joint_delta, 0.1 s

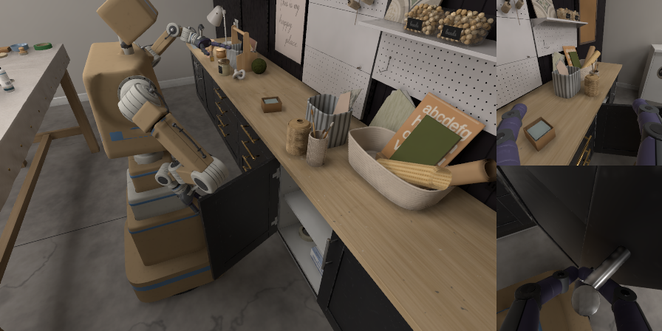R joints 44 34 -128 122 -27 -100 -100, 172 -271 570, 49 -22 -85, -40 -91 0, 0, tips 0 -8 145, 0 5 146. L joints 30 66 10 103 -64 35 157, 439 314 1044, 47 -87 -18, -88 -48 2, 126, tips 0 75 146, 0 -74 147. Torso joints 370. Camera 76 -1112 1428, 26 75 -60, 94 -35 -3

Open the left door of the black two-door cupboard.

R492475501498491491488500t500503499i500496498
